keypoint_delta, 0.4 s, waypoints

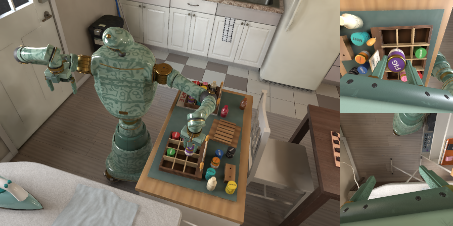R -497 812 955, 0 100 0, 99 0 -11, 110. L 167 972 740, 0 100 3, -87 -2 50, 44. Base. Camera 1149, 5 70 71, 100 -6 0

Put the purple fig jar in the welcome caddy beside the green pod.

R500500500500500501500500500 L397554490521499516481500484 B500500500
